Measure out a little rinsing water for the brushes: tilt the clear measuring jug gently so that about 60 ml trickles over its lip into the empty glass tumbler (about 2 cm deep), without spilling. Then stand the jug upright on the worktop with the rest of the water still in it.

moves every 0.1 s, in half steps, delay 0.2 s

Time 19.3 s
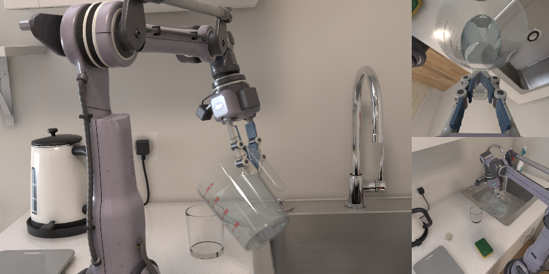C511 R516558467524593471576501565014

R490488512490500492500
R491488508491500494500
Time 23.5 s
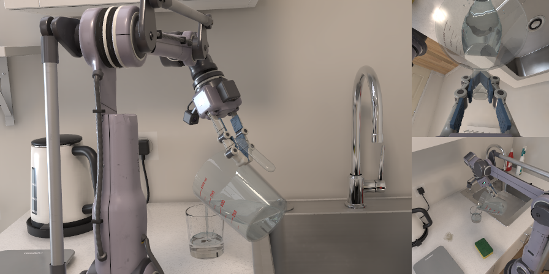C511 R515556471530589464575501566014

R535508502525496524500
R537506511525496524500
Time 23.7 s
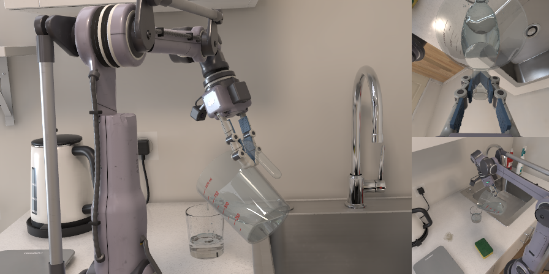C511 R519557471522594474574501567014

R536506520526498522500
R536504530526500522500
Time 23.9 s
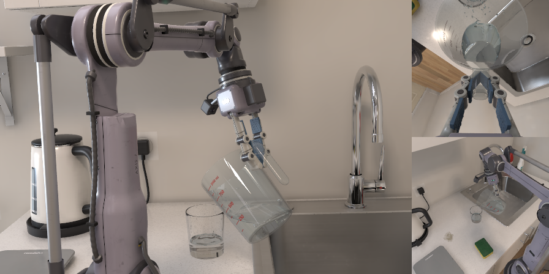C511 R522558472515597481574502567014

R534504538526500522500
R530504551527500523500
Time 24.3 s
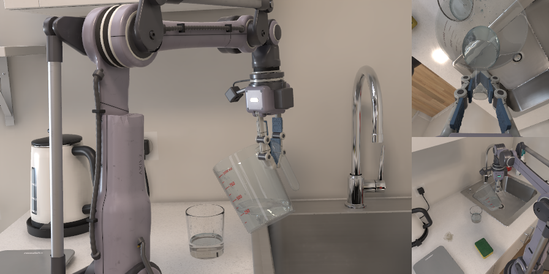C511 R529559481498600501574501568014

R498514574526502522500
R480520577524502522500
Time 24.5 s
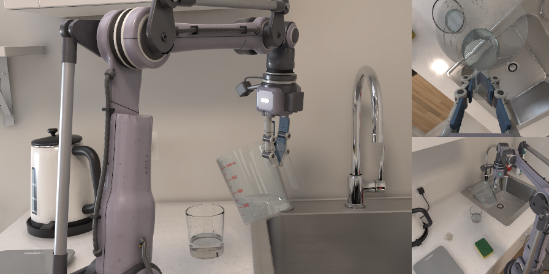C511 R530561490488598513574500567014

R466524578524502522500
R449530577522502520500
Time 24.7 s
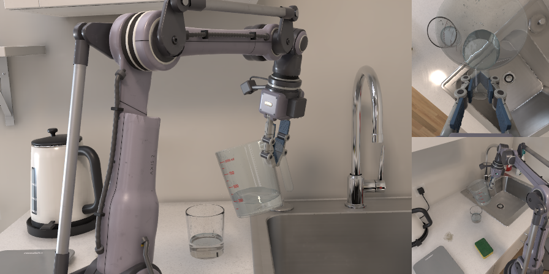C511 R529562496482596520574500567014

R438534573519502517500
R431538568517502513500
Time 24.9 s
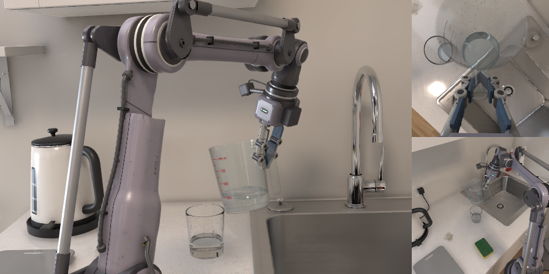C511 R522567507473592530575501566014

R429540564514504512500
R434540559510504508500
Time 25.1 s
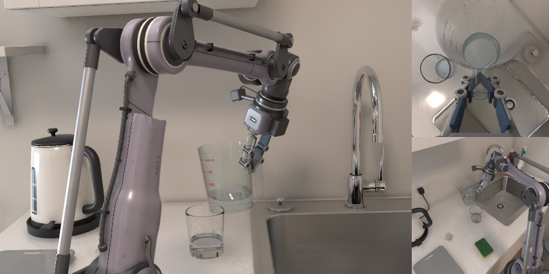C511 R514571514470589535576500565014

R441540554507502507500
R455536543505502505500
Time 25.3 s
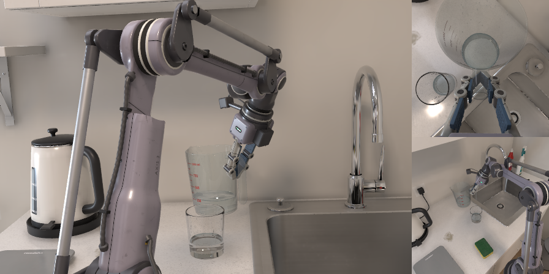C511 R509575519469587537577500564014

R469532532
R483526517502502502500
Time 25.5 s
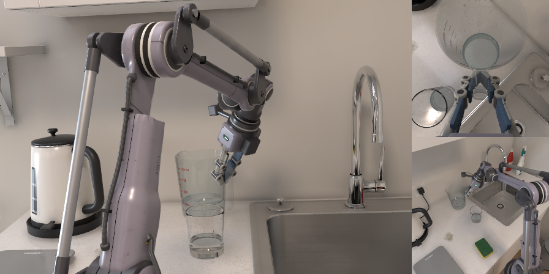C511 R503580524467586539577500564014

R492520510
R498510502502500502500
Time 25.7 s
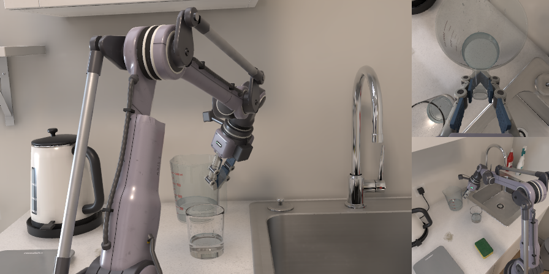C511 R501583526468586540578500563014

hold
hold
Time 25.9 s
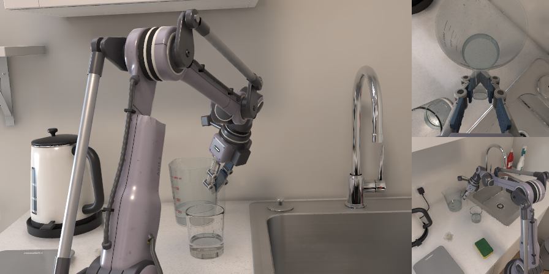C511 R501584526467585540578500563014

R500502500500500500540
R500502500500500500540
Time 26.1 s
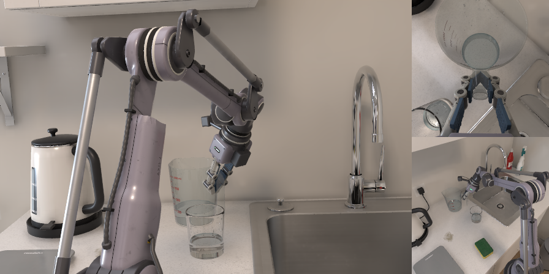C511 R501584526467585540577500563014

R500502500500500500540
R500500500500500500520
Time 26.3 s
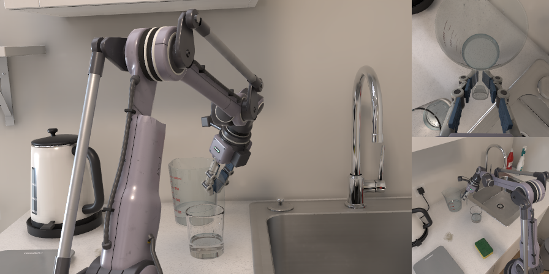C511 R501584526467585540577500563046

R500500500
hold
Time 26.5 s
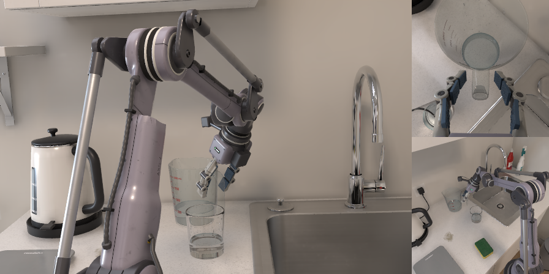C511 R501584526467585540577500563068

hold
R503492495
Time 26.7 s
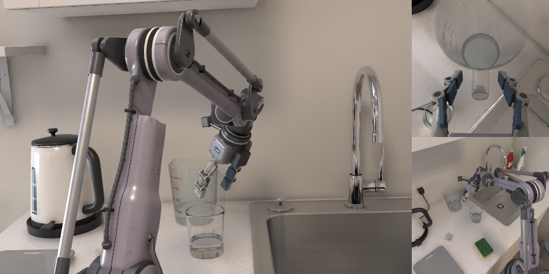C511 R501584526467585540577500563069

R508482490
R513468483
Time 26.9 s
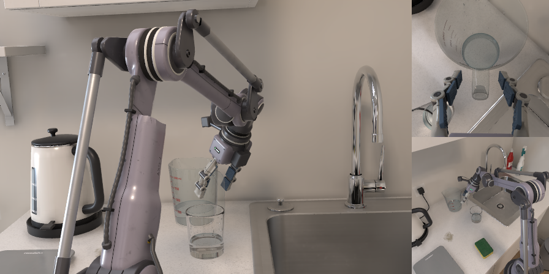C511 R501583526467585540577500563069

R518456476
R526444467
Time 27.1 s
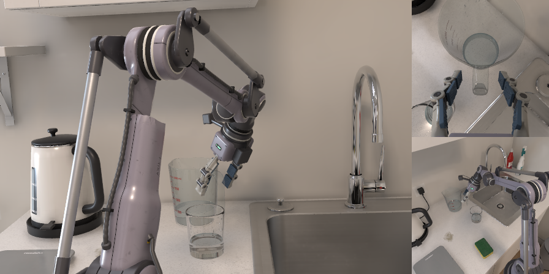C511 R502580524467585540577500563069

R533436459
R536436455
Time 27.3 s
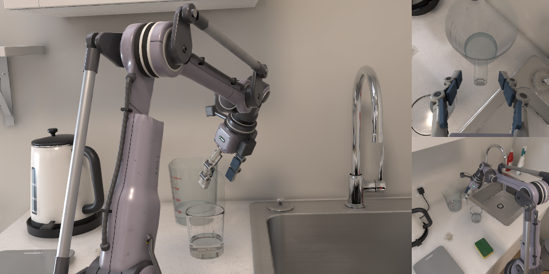C511 R506572520467585540578500563069

R536440453
R531454462
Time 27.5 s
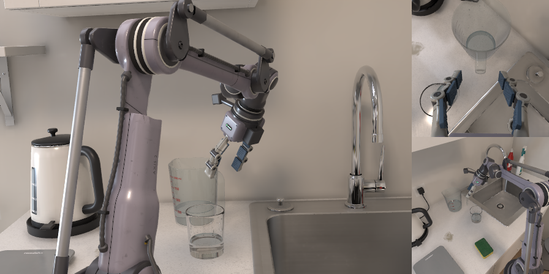C511 R509567516467585540577500563069

R522470474
R512484486
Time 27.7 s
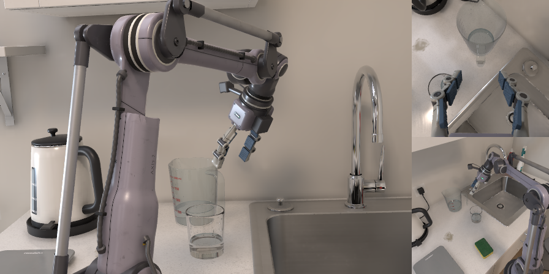C511 R514561511467585540578500563069

hold
hold
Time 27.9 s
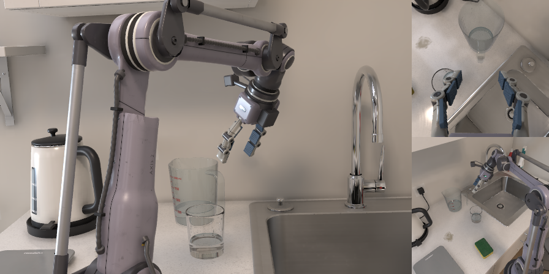C511 R514560510467585540577500563069

hold
hold
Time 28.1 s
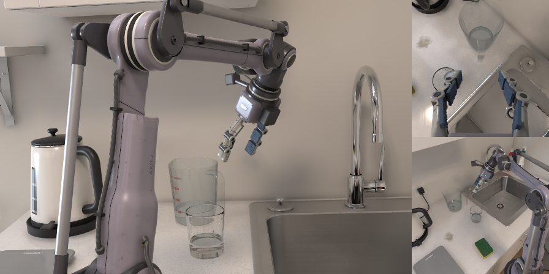C511 R514560510467585540577500563069

R500500500
hold
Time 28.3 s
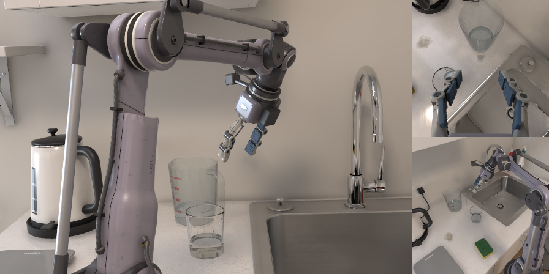C511 R514560510467585540577500563069

hold
hold
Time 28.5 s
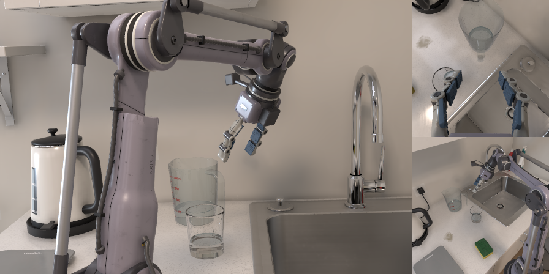C511 R514560510467585540577500563069

hold
hold
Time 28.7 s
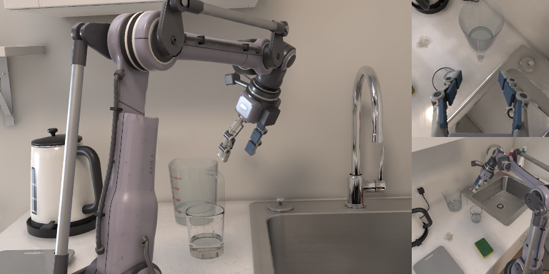C511 R514560510467585540577500563069

hold
hold
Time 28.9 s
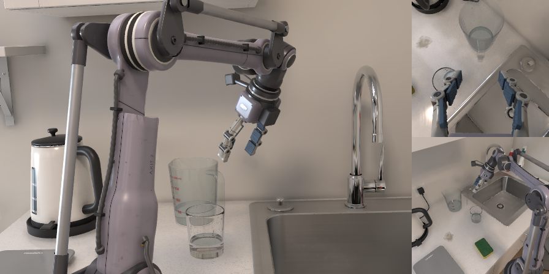C511 R514560510467585540577500563069

hold
hold
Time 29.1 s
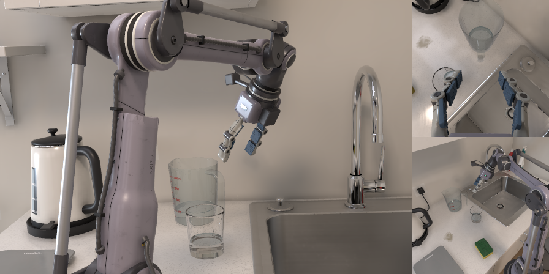C511 R514560510467585540577500563069

hold
hold
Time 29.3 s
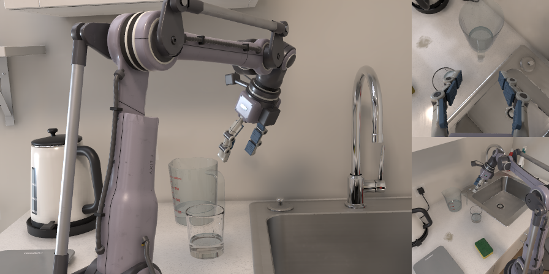C511 R514560510467585540577500563069

done
